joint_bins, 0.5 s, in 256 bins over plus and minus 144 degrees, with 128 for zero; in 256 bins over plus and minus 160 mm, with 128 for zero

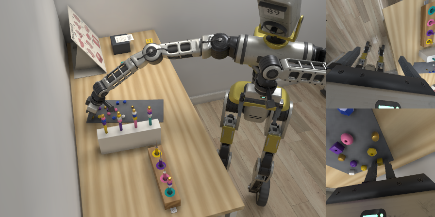R joints 61 78 -103 36 101 -44 51, 279 -803 21, 2 -41 -91, 100 5 0, 22. L joints 115 7 -89 83 -66 97 -103, 402 -33 340, 0 0 -100, 0 -100 0, 110. Torso joints 476. Base. Camera 1224 -125 1113, -69 -21 -69, -28 96 -2

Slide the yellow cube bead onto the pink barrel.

128 128 128 128 128 128 128 23 128 128 128 128 128 128 128 255 128 128 128 128
